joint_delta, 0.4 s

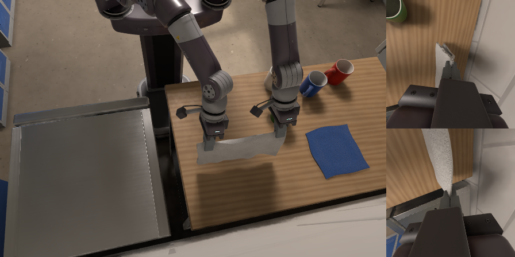R joints -26 63 -13 67 -20 45 -52, 638 35 230, 39 -7 -92, 92 1 39, 6. L joints 6 45 1 80 -11 30 90, 639 271 240, 39 14 -91, 92 -7 39, 3. Torso joints 806. Camera 875 -119 987, -37 14 -92, 20 98 7

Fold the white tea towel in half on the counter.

R489464538597498436533497 L511477541572518444479503
